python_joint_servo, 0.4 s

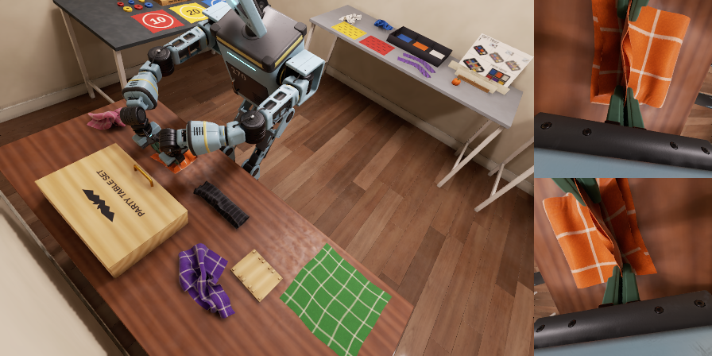R joints 106 6 -93 43 105 -86 -53, 587 -51 28, -29 20 -93, 95 0 -30, 2. L joints 107 10 -95 53 107 -83 -48, 571 54 34, -29 -21 -93, -95 -1 30, 3. Torso joints 400. Base. Camera 1074 753 1005, -57 -30 -76, -64 75 19
right.servo_j([1.844, 0.097, -1.615, 0.746, 1.826, -1.500, -0.921])
right.gripper.move(0.002)
left.servo_j([1.869, 0.180, -1.657, 0.918, 1.870, -1.455, -0.838])
left.gripper.move(0.003)
torso.move(0.400)
base.move(0.000, 0.000, 0.000)

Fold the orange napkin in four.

right.servo_j([1.844, 0.112, -1.615, 0.797, 1.822, -1.492, -0.884])
right.gripper.move(0.001)
left.servo_j([1.873, 0.222, -1.663, 0.997, 1.871, -1.442, -0.805])
left.gripper.move(0.000)
